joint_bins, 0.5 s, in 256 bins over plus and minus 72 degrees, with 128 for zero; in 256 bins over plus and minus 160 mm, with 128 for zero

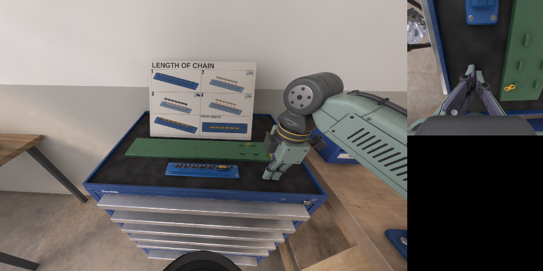R joints 104 106 -58 123 121 -105 -57, 494 -209 18, 3 -1 -100, 99 -10 3, 1. Torso joints 570. Base. Head -1 37. Camera 243 -2 354, 80 -2 -60, -2 -100 0

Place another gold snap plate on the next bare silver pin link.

122 138 130 124 129 133 179 1 128 128 128 128 128 128
